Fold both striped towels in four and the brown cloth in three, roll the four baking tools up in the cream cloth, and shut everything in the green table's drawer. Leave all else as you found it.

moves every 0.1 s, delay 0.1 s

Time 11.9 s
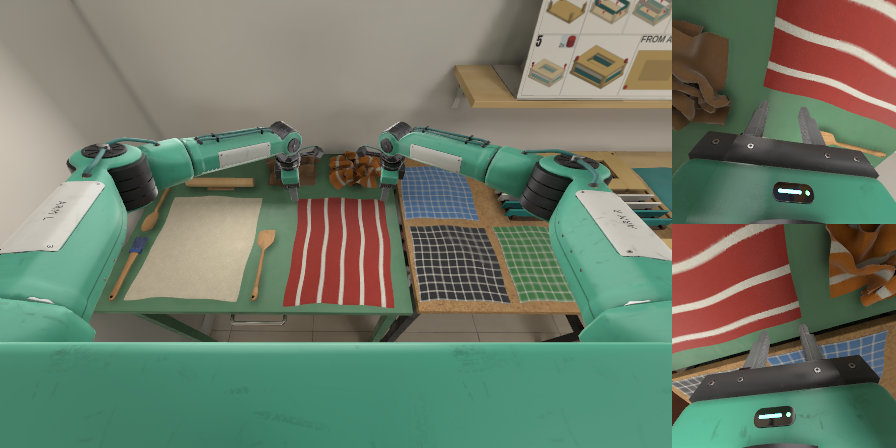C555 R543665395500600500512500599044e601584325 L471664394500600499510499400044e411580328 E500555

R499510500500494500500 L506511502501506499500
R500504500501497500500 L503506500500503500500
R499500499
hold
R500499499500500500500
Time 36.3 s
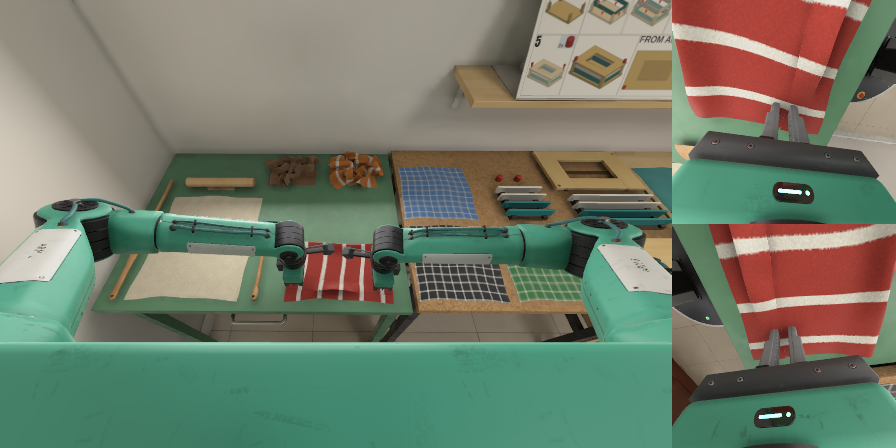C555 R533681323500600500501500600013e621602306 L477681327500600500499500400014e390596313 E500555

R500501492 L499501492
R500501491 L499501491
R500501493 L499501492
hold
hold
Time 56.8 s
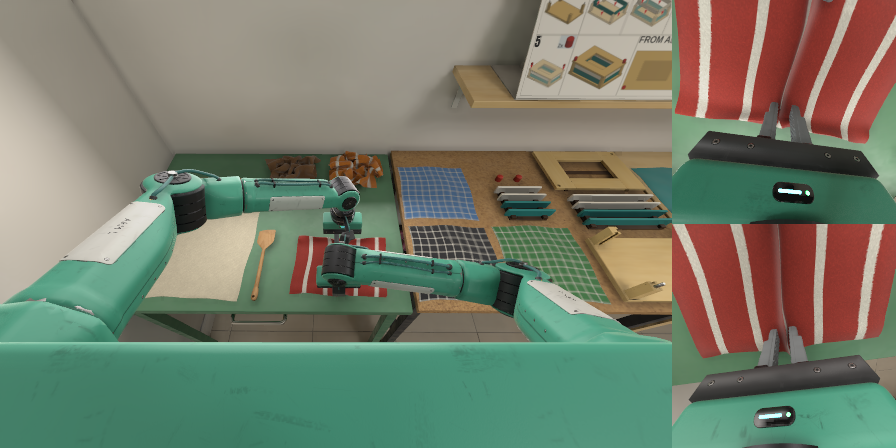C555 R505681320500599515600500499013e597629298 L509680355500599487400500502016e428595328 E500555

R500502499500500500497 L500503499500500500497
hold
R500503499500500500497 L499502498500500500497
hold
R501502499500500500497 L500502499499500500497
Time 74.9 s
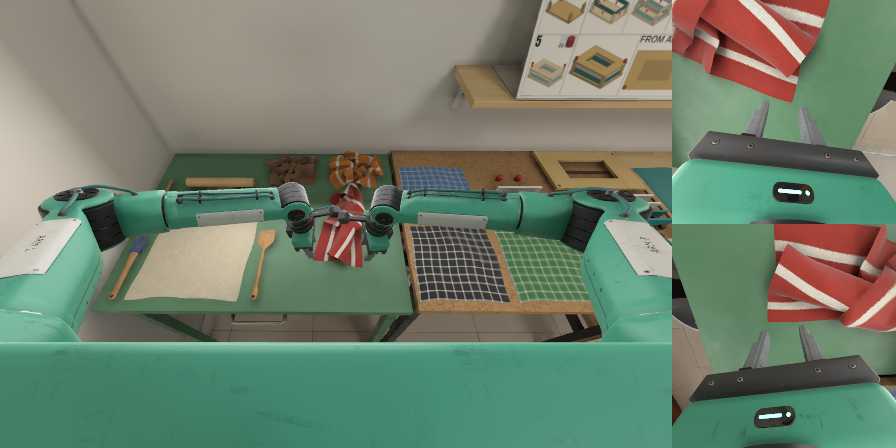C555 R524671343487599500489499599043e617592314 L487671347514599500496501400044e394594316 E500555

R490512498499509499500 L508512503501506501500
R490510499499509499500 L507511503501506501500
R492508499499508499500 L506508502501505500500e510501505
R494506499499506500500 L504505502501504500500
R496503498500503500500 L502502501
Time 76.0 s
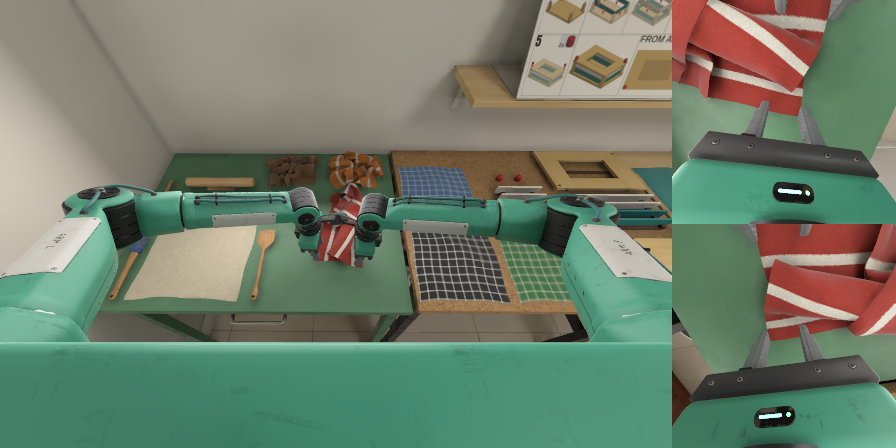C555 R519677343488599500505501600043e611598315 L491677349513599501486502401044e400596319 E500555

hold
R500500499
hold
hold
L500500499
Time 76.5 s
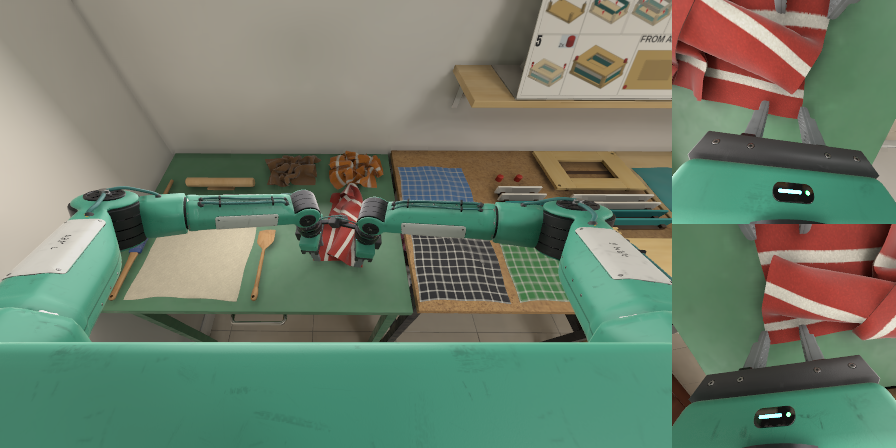C555 R520680343488599500505501600043e611599314 L491679349512599500485501401044e401597319 E500555

hold
L500500499
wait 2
L500500499
R500500499 L500501499
R499502499 L500502499
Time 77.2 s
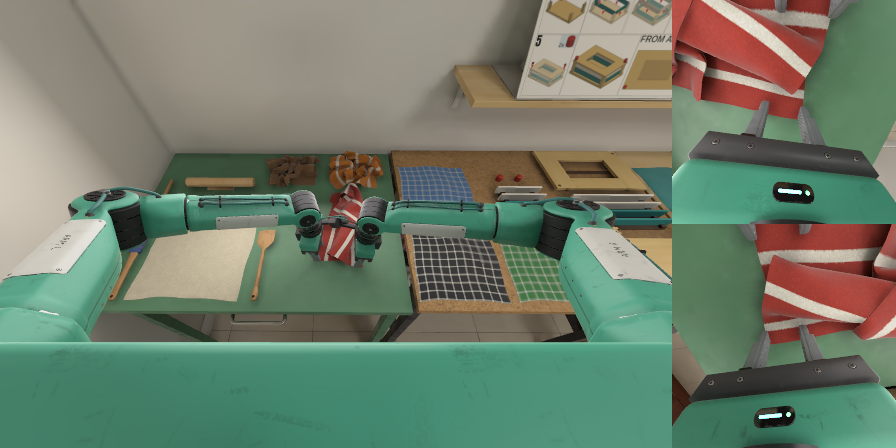C555 R520680343488599500505501600043e611599314 L491680349512599500485501401044e401597318 E500555

R499503499 L501502499
R500502499 L501502499
R500502499 L500503499
hold
R500502499500499500500 L500502499
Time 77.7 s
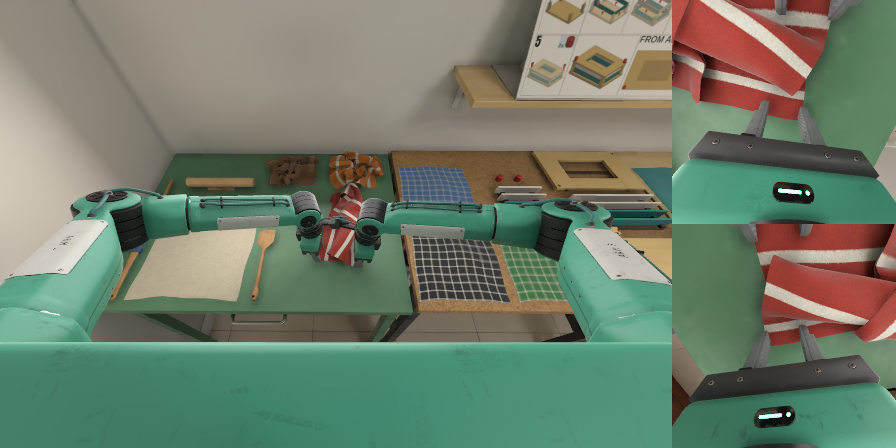C555 R519681343488599500505500600044e611600315 L491681349512599500485501401044e402597319 E500555

hold
hold
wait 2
R500502499500500500497 L500502499500500499497
hold
L500502499500500500497
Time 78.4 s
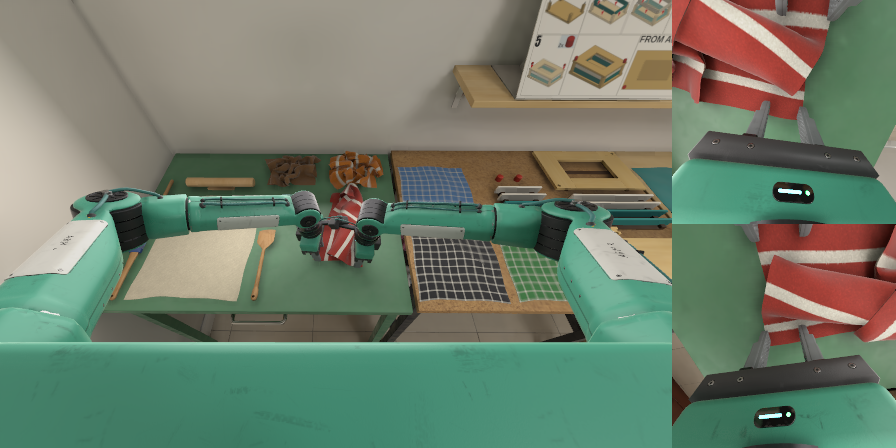C555 R519681343488599501504500600041e611600315 L491680349512599499485501401041e401597319 E500555

R500502499499500500497
L500502499500500500497
R500502499500500500497
L499502499500500500497
R500502499500500501497
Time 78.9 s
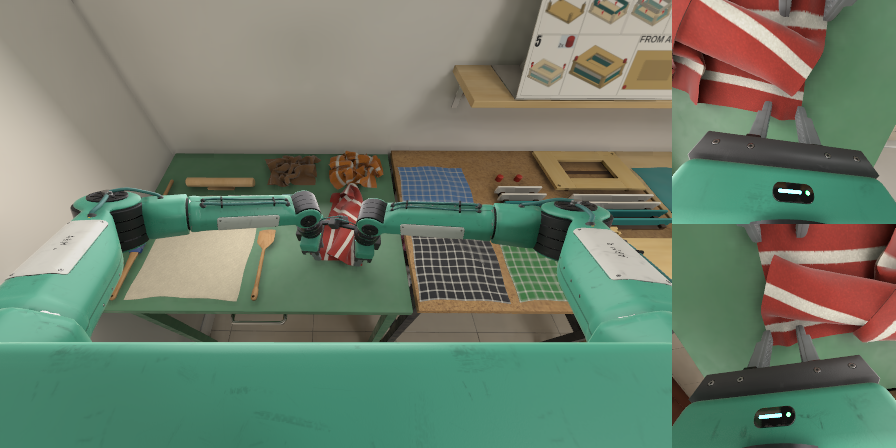C555 R519681343488599501504500600035e611600315 L491680349512599499485501401033e402597319 E500555

L499502499500500500497
R500502498500500500497
L500502499500500500497
R500502499499500500497
L499502499500500500497
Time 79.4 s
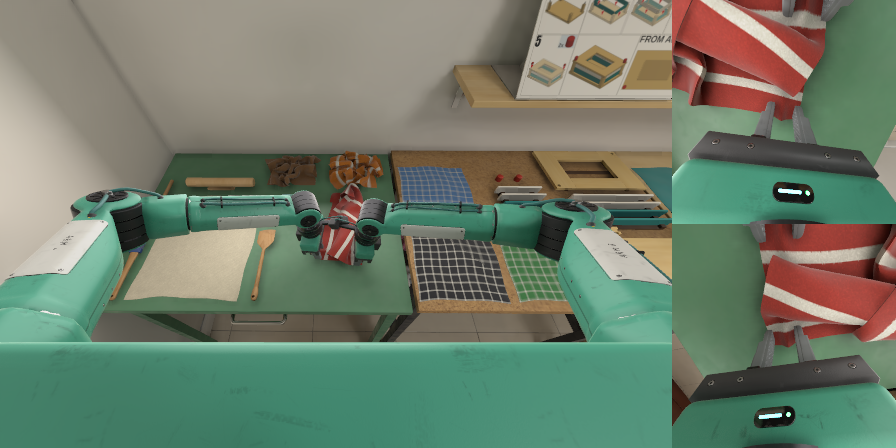C555 R519681343488599501504500600027e611600314 L491680349512599499485501401027e402597319 E500555

R500502499500500500497
L499503499500500500497
R501502499500500500497
L499502499500500500497
R500502499500500500497
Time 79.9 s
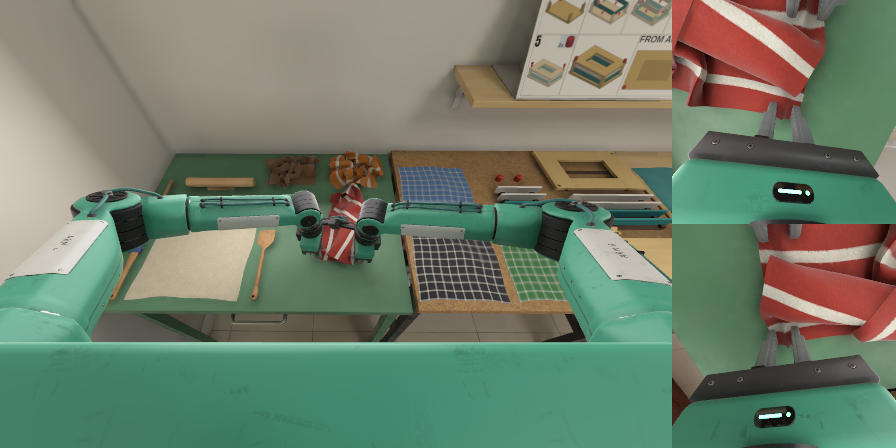C555 R519681343488599501504500600021e611600314 L491680349512599499485501401019e402597319 E500555

L500503499500500500497
R500502498499500500497
L499502498500500500497
R501502499500500500497
L499502499500500500497
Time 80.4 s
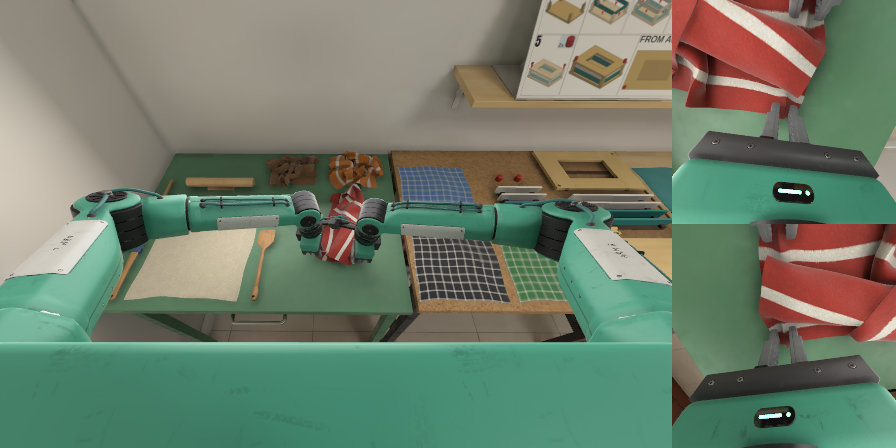C555 R519681343487599500504500600012e611600314 L491680349512599500485501401014e401597319 E500555

R501502499500500499497
L500503499500500500497
R500503499500500500497
L499502499500500500497
R501502498499500500497
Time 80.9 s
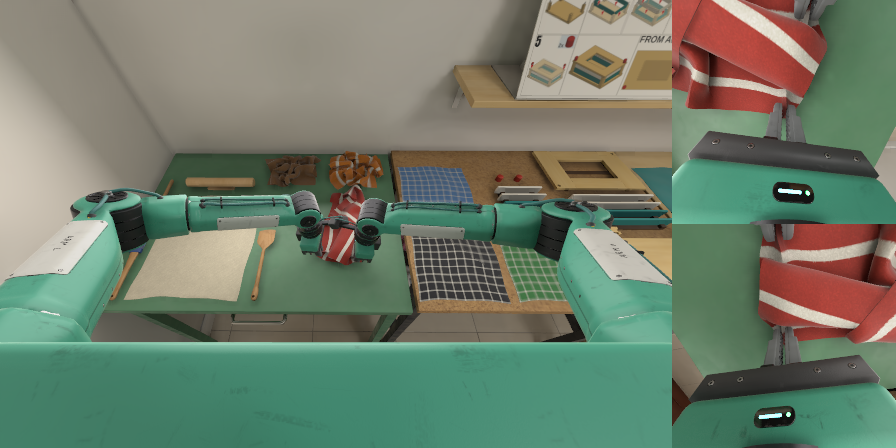C555 R519681343488599501504500600005e611600315 L491680349512599500485502401003e401597319 E500555

hold
L499503498
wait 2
R500503499500500500507 L499502498
hold
R500502499
L500503499
hold
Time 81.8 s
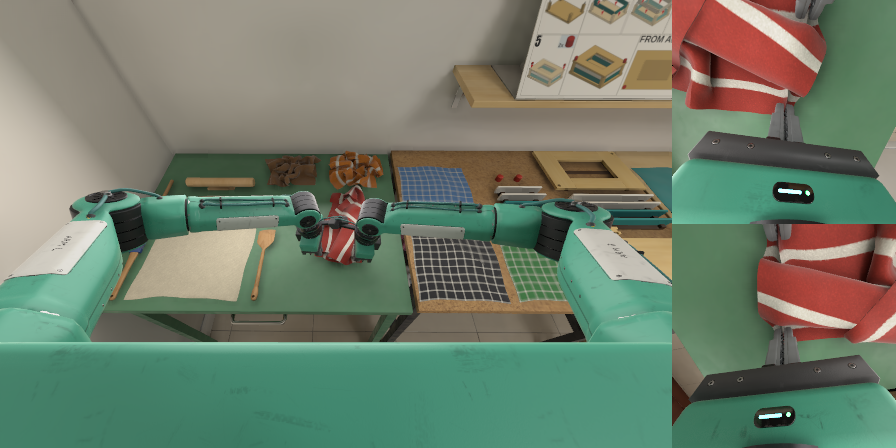C555 R519681343488599500504500600002e611600314 L491680349512599500485502401003e401597319 E500555

hold
L499502499
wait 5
L500503499
hold
hold
hold
R503498500501500500505 L497498498500499501497
R506492503501500499500 L494493498501497501500
R510484506502499499500 L492485499501495501500
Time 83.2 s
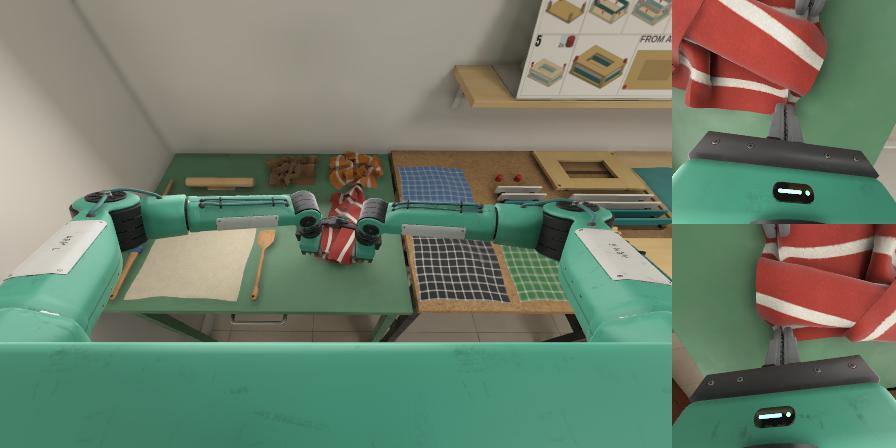C555 R520680343488599501504500600002e611600314 L490680349511599500486501401002e401597318 E500555

R512477507502499498500 L490479499502494501505
R514472509503499498500 L488473499502493502500
R516467511503498498500 L487468500503492502500
R516465512504499498500 L487466502504494502500
R515465512505500497500 L486466504504498503500
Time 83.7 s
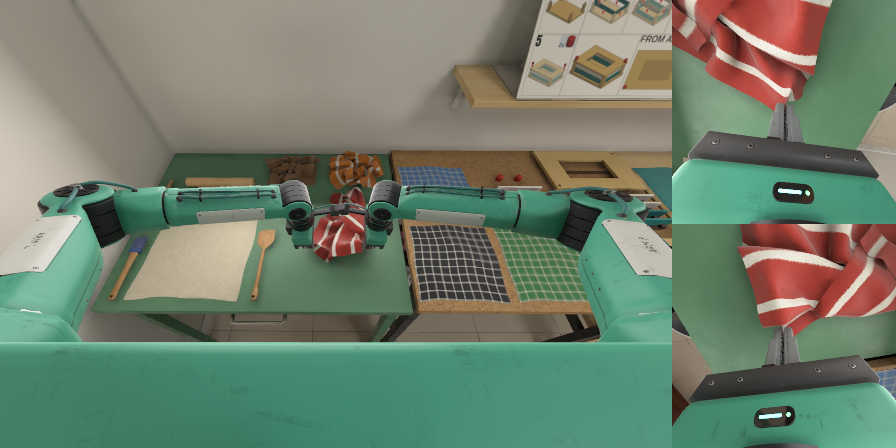C555 R527667349491599505502495600002e617592314 L484667349509599506499506400003e394592317 E500555

R514464512506500497500e509477503 L485465507505500503500e489478502
R514465512506500497500 L486465510505500502500e490477502
R513465511505500497500 L487465512505499502500
R512465511505500497500 L488465514506500503500
R511464511506501497500 L489465514506500503500
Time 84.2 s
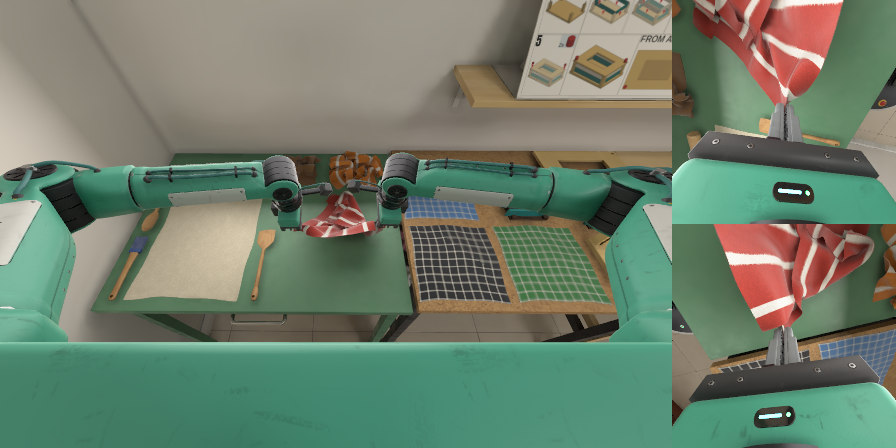C555 R535648355496599515501485599002e623581315 L477648354504599515500515401003e388581317 E500555

R509465511506501498500 L490465515505500503500
R507463512506500498500 L493463516506500502500
R505463513506500498500 L496462515506500502500
R503462514506500499500 L498462515506499501500
R503463514506500499500e501481503 L499463515507499500500e501481503
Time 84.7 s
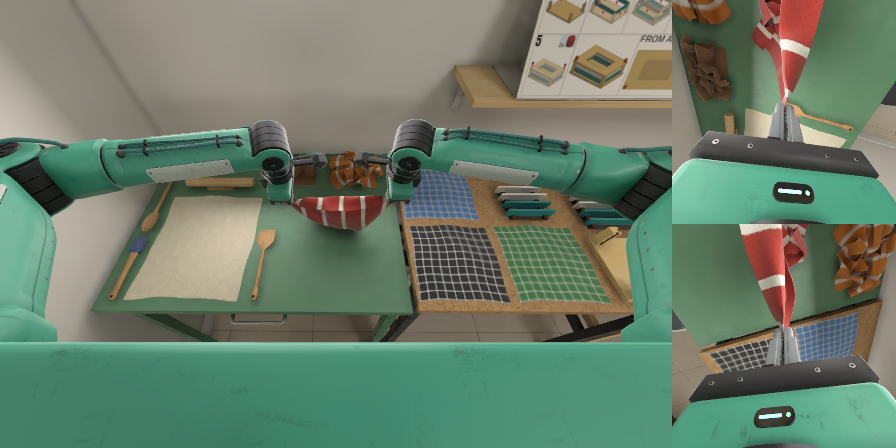C555 R539629362500597526501474597002e626571315 L473629363500597525499525403003e385571318 E500555

R503462514507500499500e501480502 L499462515507500500500e500480503
R502463514507500500500e500483502 L498463515507500500500e501483502
R502462515507500500500e500484502 L498462516507500500500e502482502
R502462516507500500500 L499462516507500500500
R502463516507500500500 L499463516507500500500
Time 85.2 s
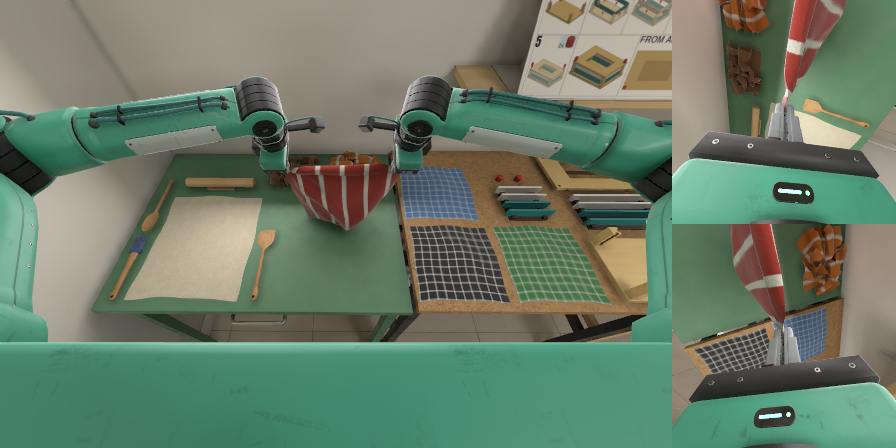C555 R540607371500592539501461592002e627560316 L473607372500592538499538408003e385559319 E500555

R501463516507500500500 L499463516507500500500
R500462516507500500500 L499462516507500500500
R500463516507500499500 L499464515507500500500
R500467514506500500500 L499468514506500500500
R500473511505500500500 L499473512505500500500
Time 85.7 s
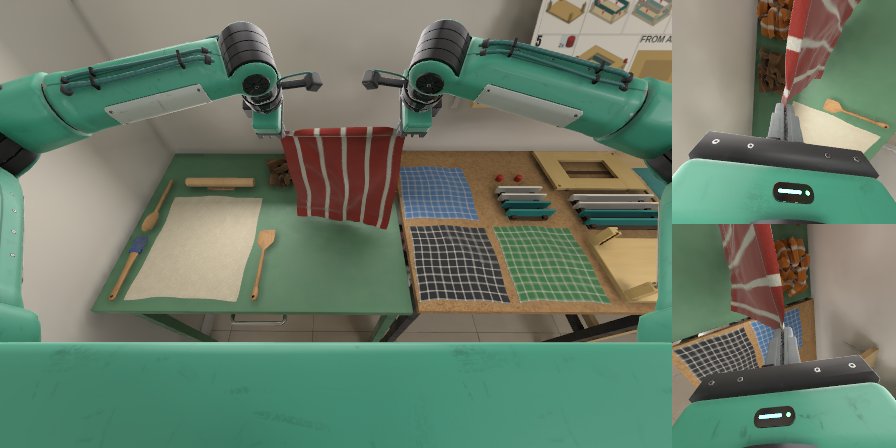C555 R540590380500587548501452587002e626554316 L472590380501588548499548412003e386553320 E500555

R500479509504501500500e497490502 L499479509504500500500
R500484507503501500500e497492502 L499484506504500501500
R500491503502500500500e498495501 L499492502
Re498499501 L500497500
hold
